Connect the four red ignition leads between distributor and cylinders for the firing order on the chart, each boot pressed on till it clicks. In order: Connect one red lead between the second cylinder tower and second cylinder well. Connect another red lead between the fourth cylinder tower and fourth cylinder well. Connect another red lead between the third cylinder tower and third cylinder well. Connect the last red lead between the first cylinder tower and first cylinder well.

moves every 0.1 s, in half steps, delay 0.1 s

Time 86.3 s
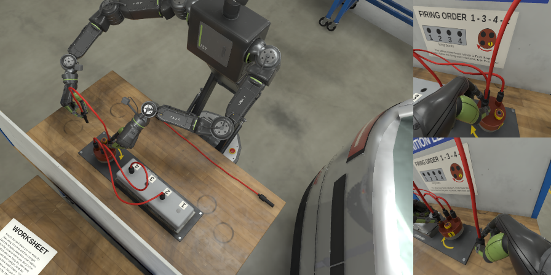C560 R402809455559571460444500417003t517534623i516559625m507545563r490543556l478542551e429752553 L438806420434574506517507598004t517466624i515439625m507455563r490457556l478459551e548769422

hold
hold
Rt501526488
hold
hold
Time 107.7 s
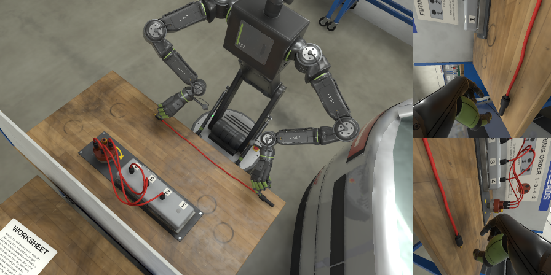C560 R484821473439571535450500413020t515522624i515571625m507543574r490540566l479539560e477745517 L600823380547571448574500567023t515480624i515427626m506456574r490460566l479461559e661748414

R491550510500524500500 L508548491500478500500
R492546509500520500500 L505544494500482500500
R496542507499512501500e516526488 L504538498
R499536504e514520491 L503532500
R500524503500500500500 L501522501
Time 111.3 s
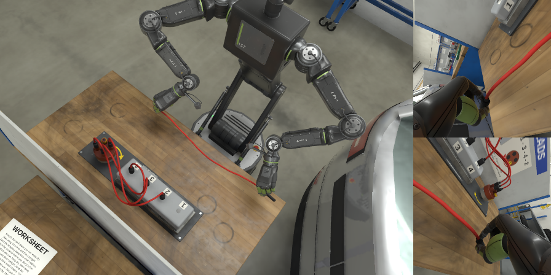C560 R480814472468592521425489435001t515534623i517556624m507545563r490542556l478542551e469740534 L598816376527593473548511587003t515467623i517442625m506455563r490457556l478458551e668742416

R453464469469512481500 L452464473512486535500
R450470469469512481500 L449468470512486535500
R452474470468512482500 L449470470511488536500
R452476470468512482500 L450470472511488536500
R453476469466512481500 L450470472511488536500
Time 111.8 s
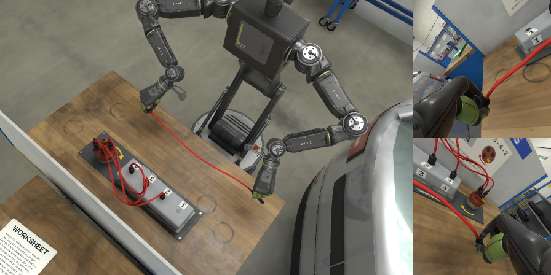C560 R468806462486599495415485449002t516534623i516556624m507545563r490543556l478542550e467739546 L583808369498599486533514593003t515467623i517442625m506455563r490457556l478458551e666742415

R453476469466512481500 L449472473511488536500
R453476469466512481500 L446472473511488536500
R452474470468514479500e499498513 L441472476511488536500
R453474472469512481500 L431472487512488535500t506471487
R453474474468512482500 L421472499512486535500e455512484
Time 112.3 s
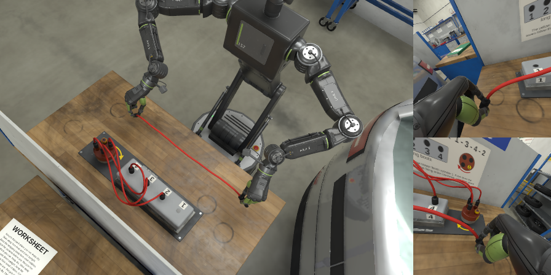C560 R455800452502594467408489463002t516534623i516556624m507545563r490543556l478542550e466739551 L567801362467594494518512598003t515467623i517442625m506455563r490457556l478458551e659744412

R458476481466512481500 L413474511511486536500e451516486
R462478485466514481500 L409474521511488536500
R467478486466514481500 L409476526511488536500
R468480488469512481500 L409480526512488535500
R466480484474510485500 L409482518509490529500
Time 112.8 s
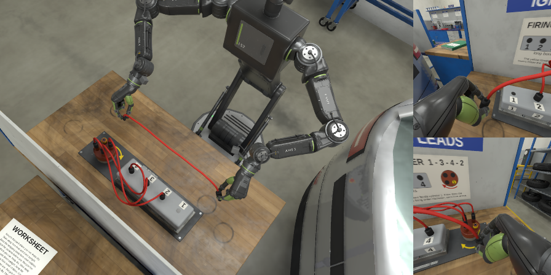C560 R445794445511579439403496477002t516534623i516556624m507545563r490543556l478542550e467742556 L542794366439579499503504600003t516466623i517442625m506455563r490457556l478458551e645750410

R462482474482506490500 L404482506505492518500e417520493
R457494459491502495500 L406490483502496510500e406510494
R450504445 L411502456e398506500
R453518442 L429518442e404502505
R462526450 L450526445
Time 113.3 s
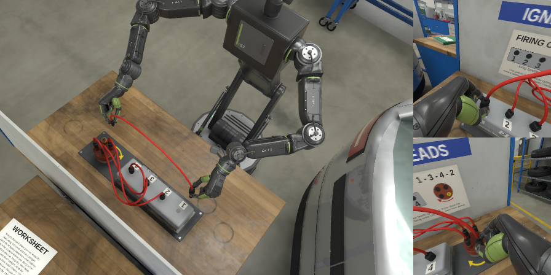C560 R433793434514571430402501481002t516534623i516556624m507545563r490543556l478542550e468744544 L516793361429571499498500600003t516466623i517442625m506455563r490457556l478458551e621753409

R474528466500502503500 L472528459
R486518482 L489518479
R495508493 L498508493
L503502497
hold
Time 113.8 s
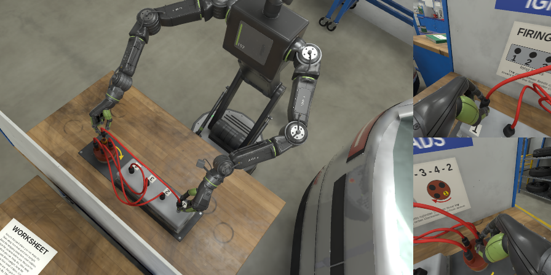C560 R427798428513571431402500481002t516534623i516557625m507545563r490543556l478542550e470746536 L510798353429571499498500600003t516466623i517442625m506455563r490457556l478458551e613755411

hold
hold
hold
hold
R506496503 L506496503
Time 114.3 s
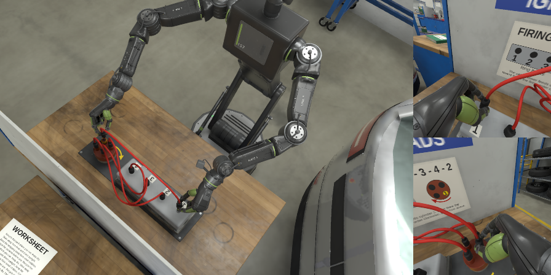C560 R427799427513571431402499481004t517532624i516558625m507545563r490543556l478542550e470747536 L510798353430571498498501600003t516466623i517442625m506455563r490457556l478458551e613755411

hold
R504498501
L503498503501500501500
hold
hold
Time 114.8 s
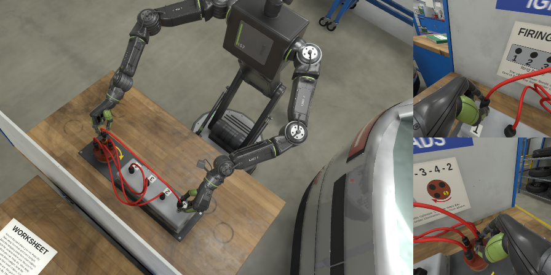C560 R427799427513571431402499481005t517532624i516558625m507545563r490543556l478542550e470747536 L510798353429571499498500600003t516466623i517442625m506455563r490457556l478458551e614755411

hold
R502502504496500502500 L501504501
R499508504492500503500 L500512503501500501500
R499512504490500502500e504518498 L500516506502500504500
R497508503492500503500e506514500 L502514504502500504500
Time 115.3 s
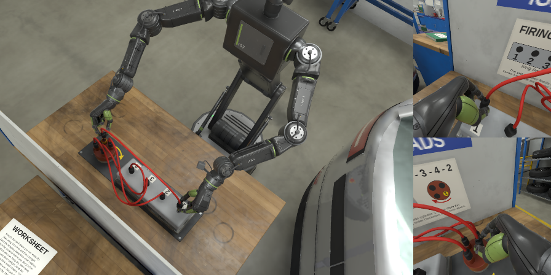C560 R427800428512568427402497481005t517531624i516558625m507545563r490543556l478542550e470749537 L510801353428570499498499600003t516466623i517442625m506455563r490457556l478458551e613756412

R500504503495500503500e504512496 L503508503
hold
hold
Rt503530487
hold
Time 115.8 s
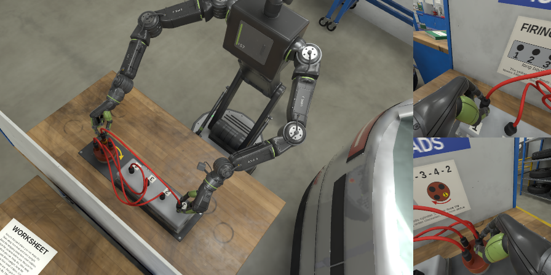C560 R426801428511566426402495482005t517531624i516558625m507545563r490543556l478542550e470751537 L510802354428569500498499600004t516467623i516441625m506455563r490457556l478458551e613757412

R503500500 L503500503
R503504500 L503504503
R503508503499500501500 L503510503500500503500
R503508503 L503512503
R503508503499500501500 L503512503
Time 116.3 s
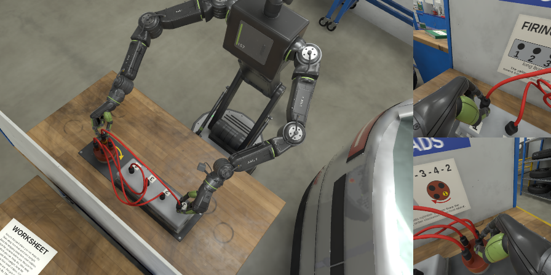C560 R426803427510566425402495482005t517532624i516558625m507545563r490543556l478542550e471752537 L510804354427569500498499600006t517468624i516439625m506455563r490457556l478458551e613758412

R503506503499500501500 L502510504
R503506503
hold
Rt502530487
hold
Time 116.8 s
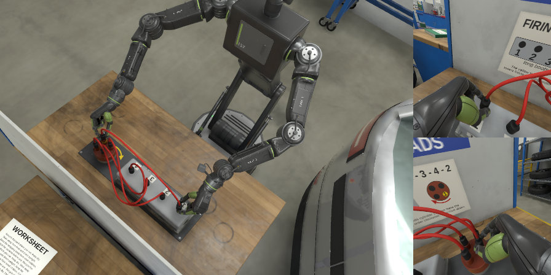C560 R426803427510565425402494482005t517532624i516558625m507545563r490543556l478542550e471754537 L510806354427568500498499600008t516469624i516439626m506455563r490457556l478458551e612759413

hold
L503504503
L503510503
L501518501
R504504504 L500522503
R504502504 L502528504
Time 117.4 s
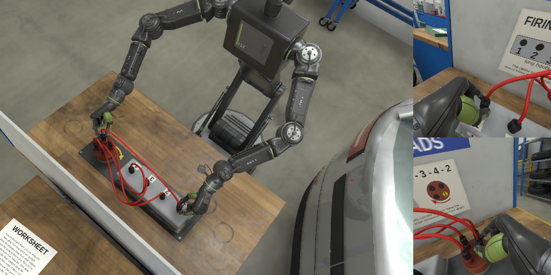C560 R426803427510565425402494482005t517532624i516558625m507545563r490543556l478542550e471754537 L510808354427568500498499600008t517469624i516439626m506455563r490457556l478458551e611760414

L504536504
R503500500 L503536503
L504546504
R501498499 L503550505t500469486i505532484
R501496499 L502546504
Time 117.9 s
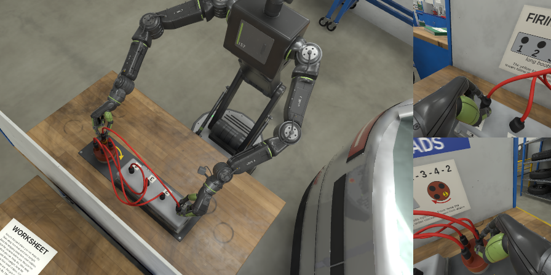C560 R426803428510565425402494482005t516532624i516559625m507545563r490543556l478542550e471753537 L510813354426567499498499600008t519470624i517439626m506455563r490457556l478458551e609763416

R501494501 L503530505
R501492501
R500492500
R501494499
R501494499
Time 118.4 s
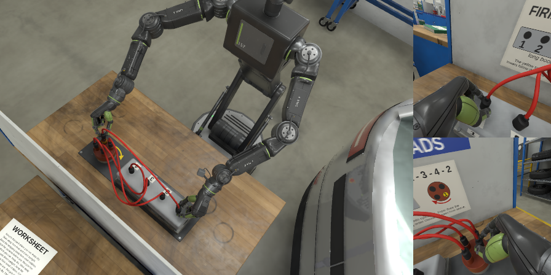C560 R426802428510565425402494482005t516532624i516559625m507545563r490543556l478542550e471753537 L510815353426567499498500600008t518470624i516440625m506455563r490457556l478458551e609764416

L503520505
L503510505e497494497
L503500505
R501496501 L503494505
L503490505
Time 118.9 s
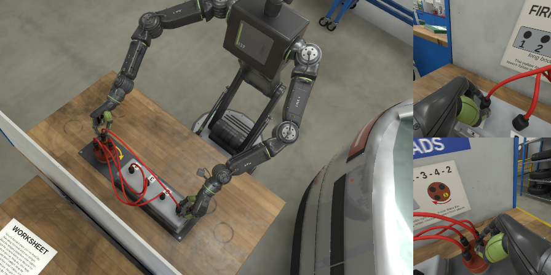C560 R426802428510566425402494482005t515532624i516559625m507545563r490543556l478542550e471752538 L510815353427568499498499600008t517470624i516440625m506455563r490457556l478458551e609762415

R503494503
hold
hold
L503492503t504468487
hold
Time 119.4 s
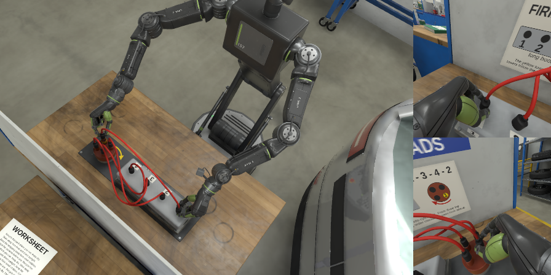C560 R426801428510566425402494482005t515532624i516559625m507545563r490543556l478542550e471752538 L510814354427569500498498600008t515470624i516440625m506455563r490457556l478458551e610762415

hold
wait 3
R506498503 Lt504475491i504524490
R507500501 L503494503t501491498i501509498
R507504501500500497500 L503494503t500501500i499499500
R501508501498500496500 L501494501t499503500i496497499
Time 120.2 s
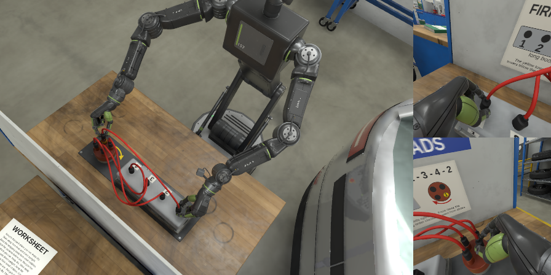C560 R427802427511566425402495482005t515532624i516559625m507545563r490543556l478542550e471753538 L510814354427568500498498600010t515472624i516438626m506455563r490457556l478458551e610762415

R499510501498500496500 L503498503t500505499i499495499
R500508503 Lt501507500i499490500m500502503r500502504l500501504
Lt500505500i499492500m500501503l500501503
R504502501 L504502501t500502500i500496500m500501509r500502507l501502506
Lm500501507r500500504l500501503
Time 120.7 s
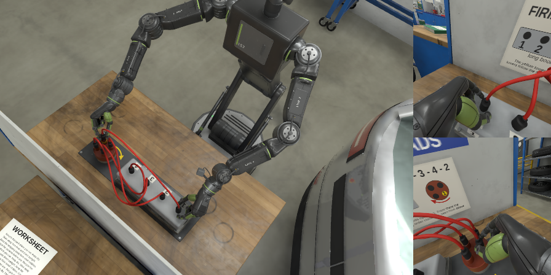C560 R426804427512565425402496482005t515532624i516559625m507545563r490543556l478542550e471753537 L510814353427568500498499600021t515479624i515429625m506456567r490459560l478460555e610762415

Lt500499500m500500506r500500502l500500503
Lr500500502l500500502
Lm500499502
Lr500500502
Lr500500502l501500501
R503504503
R504510501
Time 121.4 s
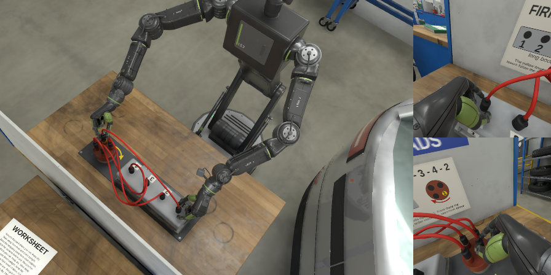C560 R426804427512565425402496482005t515532624i516559625m507545563r490543556l478542550e471753537 L510814353427568500498498600020t515478624i515429625m506456574r490459565l479461559e610762415

R504516501
R504522504501500499500
R506524503
R507528504
R507532504
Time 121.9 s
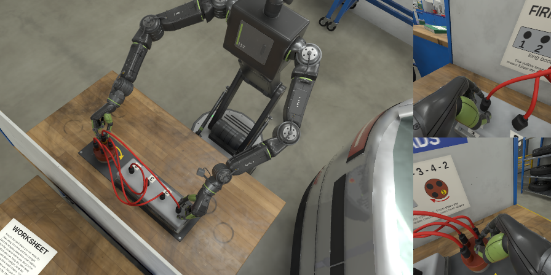C560 R426806427512564424402496482005t517532624i516559625m507545563r490543556l478542550e472755536 L510814354427568500498499600020t515478624i515429625m506456574r490459566l479460559e609762415

R509536502
R507530501
R509528502
L500500500
hold
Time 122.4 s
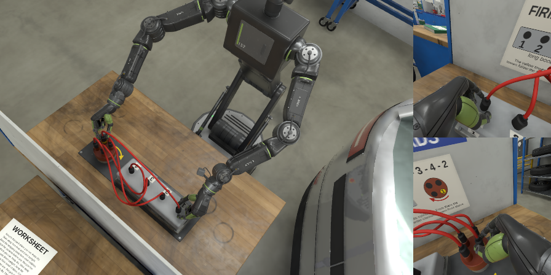C560 R426807427512564424402496482005t518532624i517559625m507545563r490543556l478542550e473757536 L510814354427568500498499600020t515478624i515429625m506456574r490459566l479460559e609762415

R509526502
R509520502
R507510501
R506498502
R504492501e497486497
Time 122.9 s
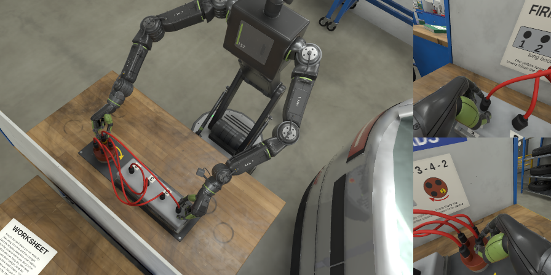C560 R426807427512565425402497482005t517532624i516559625m507545563r490543556l478542550e472755536 L510814353427568500498498600020t515478624i515429625m506456574r490459566l479460559e609762415

R504488501e497486497
Re498492496
hold
hold
hold
Rt503521493i504478491
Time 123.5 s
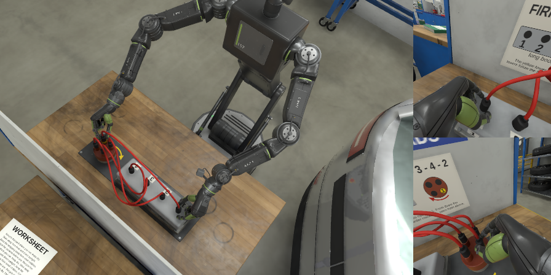C560 R426806427512565425402497482005t515532624i516559625m507545563r490543556l478542550e472754536 L510814353427568500498498600020t515478624i515429625m506456574r490459566l479460559e610762415

Rt501506498i501493498
Rt500499500i500501500
Rt501497500i500503500
Rt501495500i500505500m500500501
Rt501492500i500509499m500500502r500499502l500499501
Rt500495500m500499507r500498506l501498505
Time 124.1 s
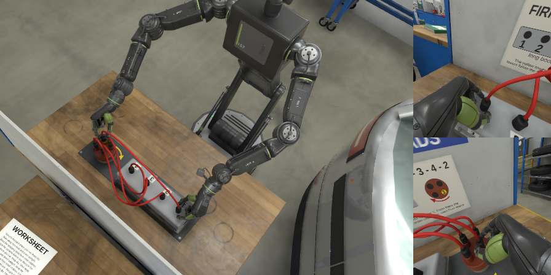C560 R426805427512565425402497482015t515526624i516566625m507545564r490543556l478542551e472754537 L510814354427568500498498600020t515478624i515429625m506456574r490459566l479460559e610762415

Rt500498500i500504500r500498504l501497505
R503498503m499500506r500499507l501499506 L503496503
R502490510m499500505r500499505 L513486504
R501482520m500499504r500499505l500500503 L530474505
R499466540m500500502r500500502 L554458511
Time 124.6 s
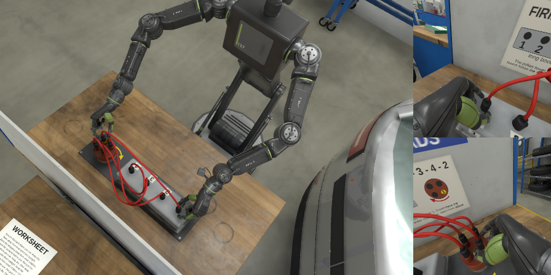C560 R426804429512565425402497482018t515524624i516570625m506543573r490540565l479540558e471753539 L512812354427569500498499600020t515478624i515429625m506456574r490459566l479460559e614762414

R503454556t500492501i500508500m500500501l500500501 L576446520
R509448575t500489501i500510500 L587448535e607480485
R515450583t500491500m500500501 L586456547t500508500i500492500e602480494
R516456581 L576464547t500509500i500491500e588482501
R516464576 L566468540e574480504
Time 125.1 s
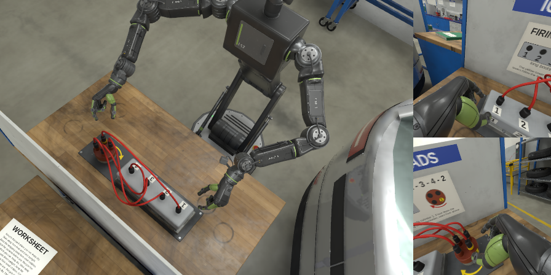C560 R428792448512565425402497482033t515514624i516580625m506543574r490540566l478539559e467745560 L533800362427568499498499600029t515483624i515423625m506456574r490459566l479460559e641757411

R511470569 L560466529e565476505
R504470565 L561454519e563468505
R501474559 L562450512e563464508
R500476551 L556450510
R501482538 L542462508
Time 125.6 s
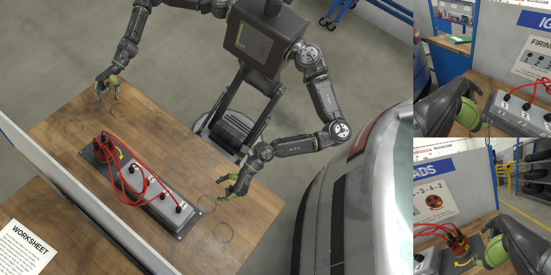C560 R429785464512565425402497482033t515514624i516580625m506543574r490540566l478539559e469739577 L549789367427568499498499600034t515487624i515420625m506456574r490459566l479460559e658749413

R501488523 L526476504
R500494508 L511490502
R500498503 L504496501
hold
R501498501499500501500
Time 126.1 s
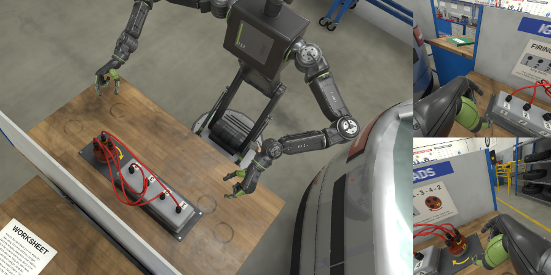C560 R429784467512565425402497482033t515514624i516580625m506543574r490540566l478539559e470738579 L552786368427568500498498600034t515487624i515420625m506456574r490459566l479460559e661747414

hold
hold
hold
hold
hold
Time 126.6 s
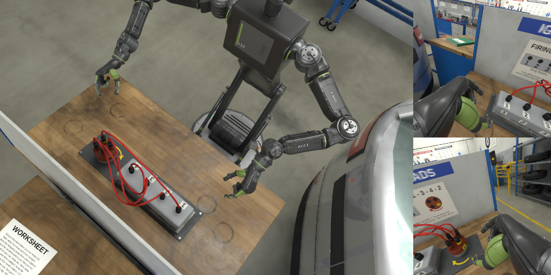C560 R429784467512565425402497482033t515514624i516580625m506543574r490540566l478539559e470738579 L552786368427568500498498600034t515487624i515420625m506456574r490459566l479460559e661747414

hold
hold
hold
hold
hold
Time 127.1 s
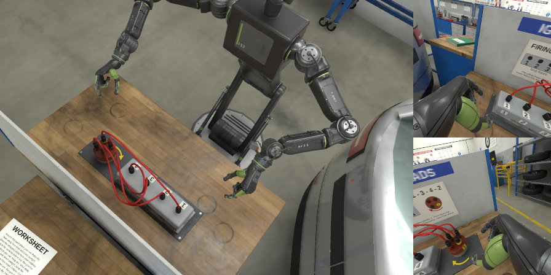C560 R429784467512565425402497482033t515514624i516580625m506543574r490540566l478539559e470738579 L552786368427568500498498600034t515487624i515420625m506456574r490459566l479460559e661747414

done
